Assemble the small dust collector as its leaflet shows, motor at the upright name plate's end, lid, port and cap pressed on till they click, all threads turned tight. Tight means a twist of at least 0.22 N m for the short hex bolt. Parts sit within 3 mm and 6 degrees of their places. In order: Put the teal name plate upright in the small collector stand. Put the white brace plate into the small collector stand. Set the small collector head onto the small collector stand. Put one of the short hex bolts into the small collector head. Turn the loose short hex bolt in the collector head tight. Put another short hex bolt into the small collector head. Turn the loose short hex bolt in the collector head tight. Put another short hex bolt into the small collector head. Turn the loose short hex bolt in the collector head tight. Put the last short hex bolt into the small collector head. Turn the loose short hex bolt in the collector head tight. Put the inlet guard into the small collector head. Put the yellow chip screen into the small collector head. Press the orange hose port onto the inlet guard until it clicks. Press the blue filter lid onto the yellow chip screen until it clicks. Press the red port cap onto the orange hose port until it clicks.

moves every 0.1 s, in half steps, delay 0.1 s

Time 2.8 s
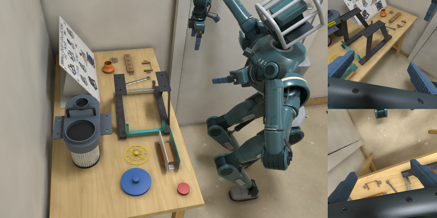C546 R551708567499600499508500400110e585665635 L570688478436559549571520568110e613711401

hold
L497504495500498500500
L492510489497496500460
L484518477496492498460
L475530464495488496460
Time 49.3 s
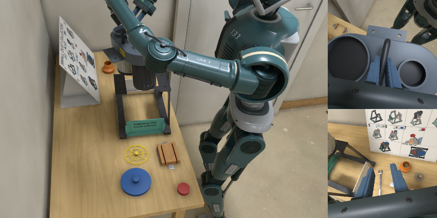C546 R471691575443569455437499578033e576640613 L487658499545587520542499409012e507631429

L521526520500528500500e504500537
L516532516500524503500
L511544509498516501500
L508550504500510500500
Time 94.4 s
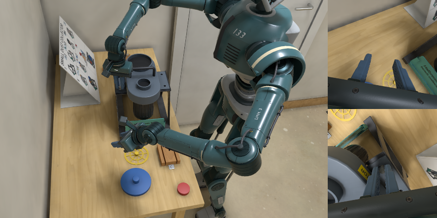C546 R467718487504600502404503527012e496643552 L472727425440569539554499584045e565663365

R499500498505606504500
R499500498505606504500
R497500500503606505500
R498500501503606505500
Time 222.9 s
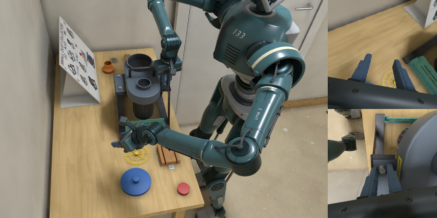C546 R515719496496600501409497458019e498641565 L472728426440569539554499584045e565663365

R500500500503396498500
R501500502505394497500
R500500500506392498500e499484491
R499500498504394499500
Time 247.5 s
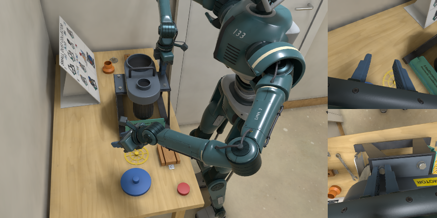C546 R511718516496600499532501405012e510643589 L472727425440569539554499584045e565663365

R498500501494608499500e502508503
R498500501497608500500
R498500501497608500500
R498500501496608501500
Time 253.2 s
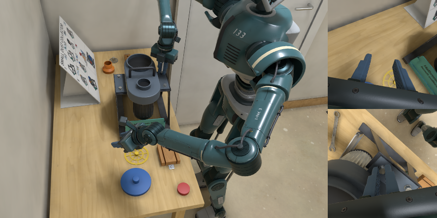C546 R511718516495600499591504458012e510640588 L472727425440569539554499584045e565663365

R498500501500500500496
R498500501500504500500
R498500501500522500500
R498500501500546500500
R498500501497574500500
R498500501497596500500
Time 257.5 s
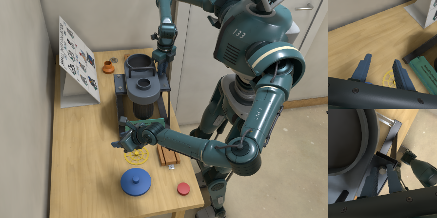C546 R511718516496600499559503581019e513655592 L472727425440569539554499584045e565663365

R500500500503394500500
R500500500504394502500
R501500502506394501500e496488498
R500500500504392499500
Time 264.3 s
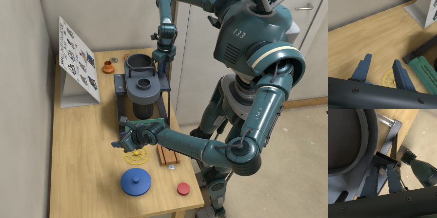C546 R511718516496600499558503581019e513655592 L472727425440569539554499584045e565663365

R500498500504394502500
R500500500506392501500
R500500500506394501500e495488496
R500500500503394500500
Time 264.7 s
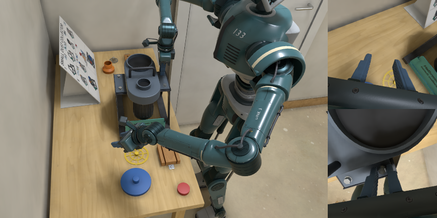C546 R511718516496600499482500598019e512653591 L472727425440569539554499584045e565663365

R502500499503394500500
R500500500503394500500e498486497
R500500500504396499500
R500500500506394501500
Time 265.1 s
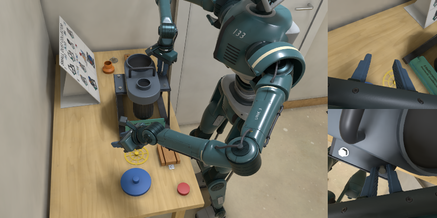C546 R511718516496600499423498564019e512650591 L472727425440569539554499584045e565663365

R500500500504392502500
R500500500503392500500e498484497
R500500500504394499500
R500500500504394499500
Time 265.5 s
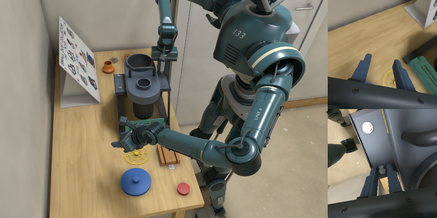C546 R511718516496600499402496479019e511647590 L472727425440569539554499584045e565663365

R500500500503394500500
R500500500503394500500
R500500500503394500500e497488495
R500500500506394501500
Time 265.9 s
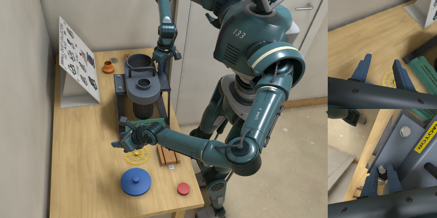C546 R511718516496600499440496420019e511646590 L472727425440569539554499584045e565663365

R500500500504394502500
R500500500504394499500e498488497
R500500500504394499500
R500500500504394502500
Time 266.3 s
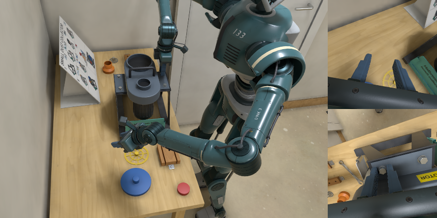C546 R511718516496600499525500403019e510643589 L472728425440569539554499584045e565663365

R500498500503398500500e499486498
R500500500503416500500
R500500500503440500490
R500500500503468500500
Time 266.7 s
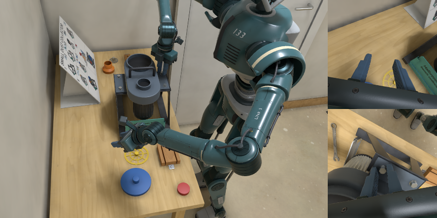C546 R511718516496600499584503445019e510641589 L472727425440569539554499584045e565663365

hold
R498500501500498500500
hold
R500500500500500500496
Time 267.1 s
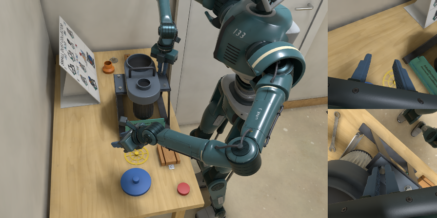C546 R511718516496600499591504458012e509640588 L472727425440569539554499584045e565663365

R500500500500504500500
R500500500500524500500
R498500501497548500500
R498500501497574500500e502506503
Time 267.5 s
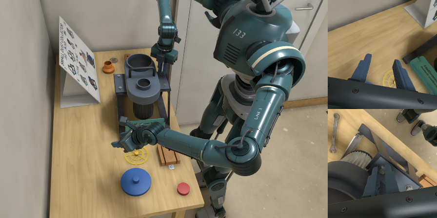C546 R511718516496600499587503452012e509641588 L472727425440569539554499584045e565663365

R498500501497594500500
R498500501497606500500
R498500501496608501500e502506503
R498500501496608501500
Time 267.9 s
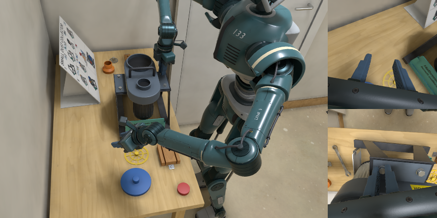C546 R511718516496600499540501408012e510643589 L472727425440569539554499584045e565663365

R498500501496606501500
R498500501497606500500
R498500501496608501500e502508503
R498500501496608501500
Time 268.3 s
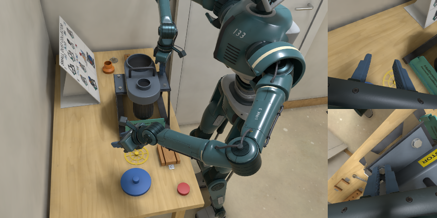C546 R511718516496600499462498408012e510645589 L472727425440569539554499584045e565663365

R498500501494606499500
R498500501494608499500
R498500501497608500500e501508502
R498500501497606500500
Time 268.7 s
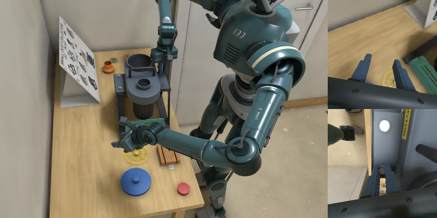C546 R511718516496600498407496464012e511648591 L472727425440569539554499584045e565663365

R498500501496606501500
R498500501496608501500e503508505
R498500501497606500500
R498500501497606500500
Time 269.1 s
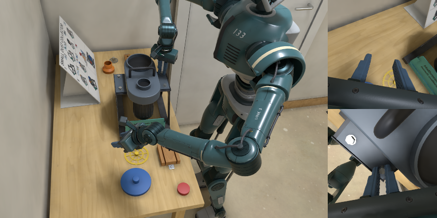C546 R511718516496600498410497543012e511650591 L472727425440569539554499584045e565663365

R498500501497606500500
R498500501496606501500e503508500
R498502501496606501500
R498502501497606500500
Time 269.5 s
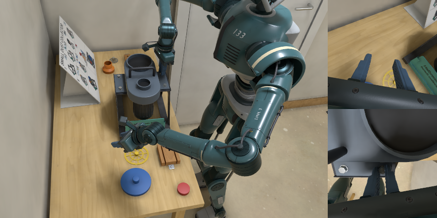C546 R511718516496600499468500595012e512652591 L472727425440569539554499584045e565663365

R498500501497606500500e500506500
R498500501496606501500
R498500501496602501500
R498500501497586500500
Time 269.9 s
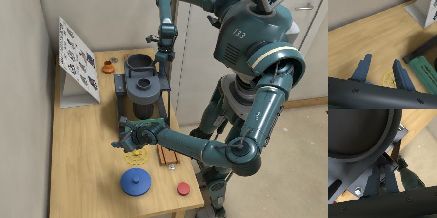C546 R511718516496600499537502593012e512654591 L472728425440569539554499584045e565663365

R498500501497560500510
R498500501498532501507
R500500500500510500500
hold
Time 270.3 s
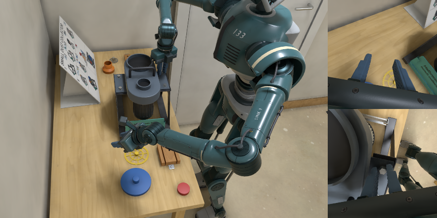C546 R510718516496600499581504559018e513656592 L472727425440569539554499584045e565663365

R502500499500500500500
R500500500
hold
hold
R500500500500478500500
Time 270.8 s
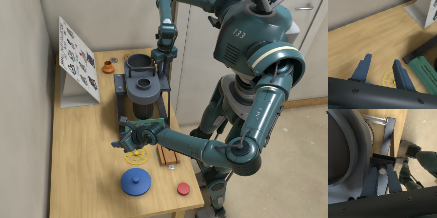C546 R511718516496600499582504557019e513656592 L472727425440569539554499584045e565663365

R500500500500452500500e500490500
R500500500503426500500
R500500500504404499500
R500502500504396499500
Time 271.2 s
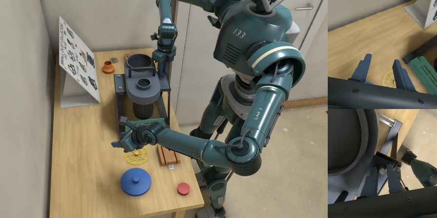C546 R511718516496600499558504581019e513655592 L472727425440569539554499584045e565663365

R500500500503394500500e497486500
R500500500504394502500
R500500500504394502500
R500500500503392500500e499488498
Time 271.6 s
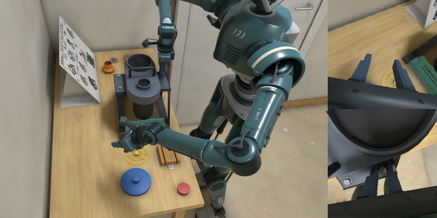C546 R511719516496600499483500599019e512652591 L472728425440569539554499584045e565663365

R500500500503392500500
R500500500503396500500
R500500500504394499500e496486498
R500500500506392501500
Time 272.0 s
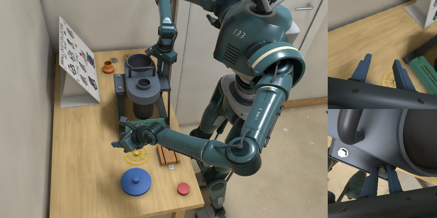C546 R511719516496600498417497556019e512650591 L472727425440569539554499584045e565663365

R500500500504394502500
R500500500503394500500
R500500500504394499500e496486498
R500500500504394499500
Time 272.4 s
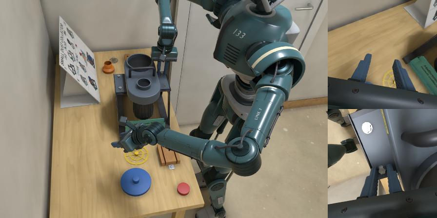C546 R511719516496600499402496479019e511648591 L472727425440569539554499584045e565663365

R500500500503394500500
R500500500503394500500e497486500
R501500502504392502500
R500498500504394502500
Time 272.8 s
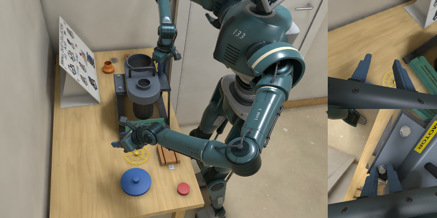C546 R511719516496600499447497415019e510645590 L472727425440569539554499584045e565663365

R500500500504394499500
R500500500504392499500e497484495
R500500500504392502500
R502500499504394502500
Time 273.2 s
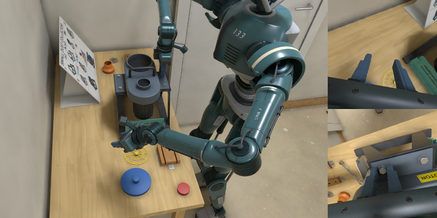C546 R510719516496600499525500403019e510643589 L472727425440569539554499584045e565663365

R500500500504398499500
R500500500504416499500
R500500500503438500490
R500500500501468502500
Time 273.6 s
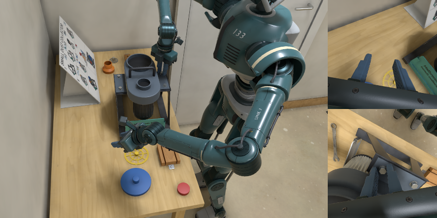C546 R511719516496600499584503445019e510641588 L472727425440569539554499584045e565663365

hold
hold
hold
hold
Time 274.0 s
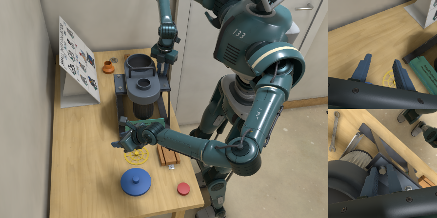C546 R511719516495600499591504458019e510641588 L472727425440569539554499584045e565663365

R500500500500500500500
hold
R500500500500500500496
hold
R500500500500504500500e499494498
R500500500499522498500e500496500
